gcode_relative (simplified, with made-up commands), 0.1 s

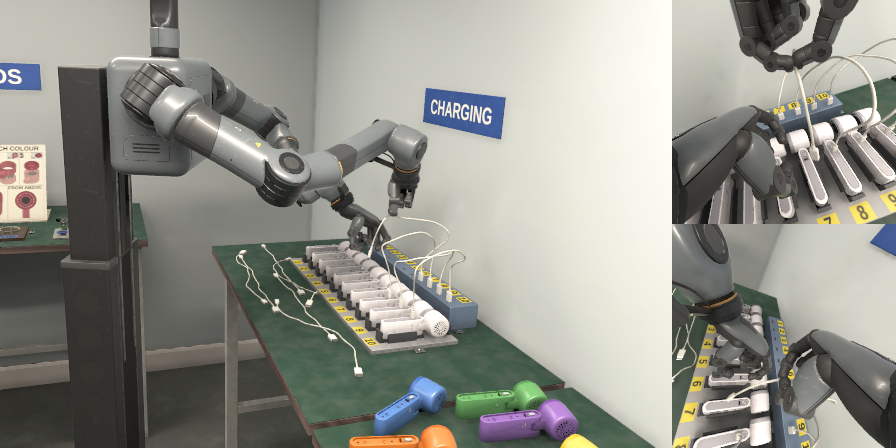R 591 91 254, -10 -1 -100, 20 98 -3, 0, tips 18 38 108, 24 50 109, 6 45 64, -14 42 56. L 537 115 148, 9 -39 -92, -91 -41 8, 15, tips 17 -24 107, 26 -68 109, 6 -44 75, -13 -40 66. Base. Camera 438 -1431 627, 1 97 -25, 100 1 5

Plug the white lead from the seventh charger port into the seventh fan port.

T1 G91 G1 X0.4 Y0.7 Z-0.7 A0.0 B0.0 C0.0 S0.2
T2 G91 G1 X-0.4 Y-1.7 Z0.8 A0.0 B0.0 C0.0 S15.6
